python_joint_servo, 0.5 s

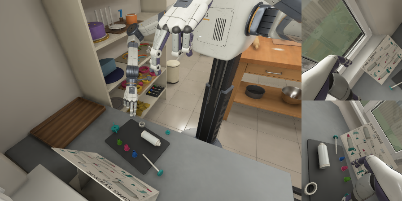R joints 51 57 -85 102 49 -24 1, 521 -197 180, 22 -3 -97, 56 82 11, 96, tips 15 -12 123, 23 106 124, 6 106 125, -10 40 66, -21 39 59. L joints 100 40 -68 99 71 -97 54, 584 169 629, 0 0 -100, -100 0 0, 96, tips 15 12 123, 24 -105 124, 6 -106 125, -10 -40 66, -21 -39 60. Torso joints 897. Camera 840 399 787, -47 -61 -64, -76 65 -6
right.servo_j([0.893, 0.993, -1.491, 1.784, 0.851, -0.421, 0.023])
right.gripper.move(0.096)
right.move_thumb(0.015, -0.012, 0.123)
right.move_index(0.023, 0.106, 0.124)
right.move_middle(0.006, 0.106, 0.125)
right.move_ring(-0.010, 0.040, 0.066)
right.move_little(-0.021, 0.039, 0.059)
left.servo_j([1.753, 0.698, -1.183, 1.723, 1.234, -1.695, 0.935])
left.gripper.move(0.096)
left.move_thumb(0.015, 0.012, 0.123)
left.move_index(0.024, -0.105, 0.124)
left.move_middle(0.006, -0.106, 0.125)
left.move_ring(-0.010, -0.040, 0.066)
left.move_little(-0.021, -0.039, 0.060)
torso.move(0.897)

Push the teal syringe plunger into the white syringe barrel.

right.servo_j([0.863, 0.981, -1.507, 1.780, 0.978, -0.510, 0.110])
right.move_ring(-0.010, 0.040, 0.067)
left.move_index(0.023, -0.106, 0.124)
left.move_ring(-0.010, -0.040, 0.067)
